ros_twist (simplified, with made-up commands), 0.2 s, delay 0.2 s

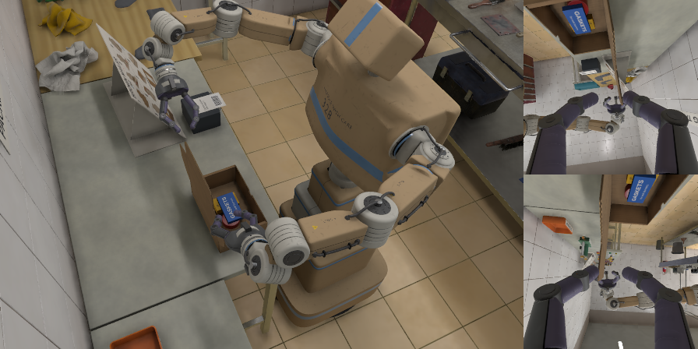R 525 -159 281, 2 87 -49, -100 1 -4, 28, tips 0 -23 146, 0 22 146. L 532 168 281, 1 -87 -49, 99 -5 11, 30, tips 0 23 146, 0 -23 146. Base. Camera 741 679 1189, -30 -52 -80, -90 44 5

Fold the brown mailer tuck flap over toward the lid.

right_twist: {linear: {x: 0.027, y: 0.005, z: 0.029}, angular: {x: 0.15, y: 0.12, z: 0.02}}
right_gripper: {position: 0.028}
right_thumb: {thumb_x: 0.000, thumb_y: 0.000, thumb_z: 0.000}
right_index: {index_x: 0.000, index_y: 0.000, index_z: 0.000}
left_twist: {linear: {x: 0.022, y: -0.019, z: 0.035}, angular: {x: -0.19, y: 0.21, z: 0.07}}
left_gripper: {position: 0.031}
left_thumb: {thumb_x: 0.000, thumb_y: 0.000, thumb_z: 0.000}
left_index: {index_x: 0.000, index_y: 0.000, index_z: 0.000}
cmd_vel: {linear: {x: 0.000, y: 0.000}, angular: {z: 0.00}}
